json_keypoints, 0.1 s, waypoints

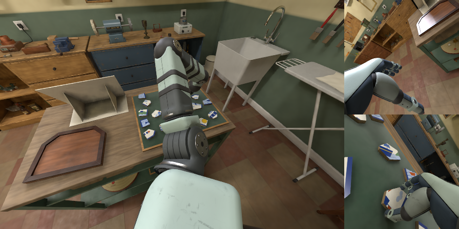R 167 -653 24, 0 0 -100, 68 -73 0, 35, tips 13 5 104, 13 68 105, 5 37 56, -8 34 50. L 423 376 275, 1 0 -100, -87 50 -1, 81, tips 13 10 103, 18 -89 104, 3 -90 105, -11 -90 102. Base. Head -75 50. Camera 71 -74 567, 17 -62 -77, -96 -26 0
{"right": {"points": [166.2, -653.0, 143.7, 148.0, -632.9, 23.7, 185.1, -672.9, 23.8], "thumb": [12.6, 5.0, 104.4], "index": [12.9, 67.9, 105.4], "middle": [4.9, 36.5, 55.7], "ring": [-8.3, 33.8, 50.1]}, "left": {"points": [422.2, 376.3, 394.8, 379.7, 401.3, 274.4, 466.9, 351.1, 275.2], "thumb": [12.6, 10.3, 103.3], "index": [17.7, -89.0, 104.3], "middle": [3.4, -89.5, 105.3], "ring": [-10.6, -90.1, 102.1]}, "base": [0.0, 0.0, 0.000], "head": [-1.303, 0.879]}

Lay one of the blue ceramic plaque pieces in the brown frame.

{"right": {"points": [170.2, -649.6, 169.5, 158.3, -633.5, 49.5, 185.4, -662.8, 49.5], "thumb": [12.8, 16.6, 103.9], "index": [13.8, 56.1, 103.6], "middle": [5.9, 36.5, 53.9], "ring": [-8.3, 34.3, 49.0]}, "left": {"points": [421.7, 375.6, 395.2, 378.8, 400.8, 274.9, 466.2, 350.9, 275.4]}, "base": [-0.1, 0.0, 0.000], "head": [-1.295, 0.878]}
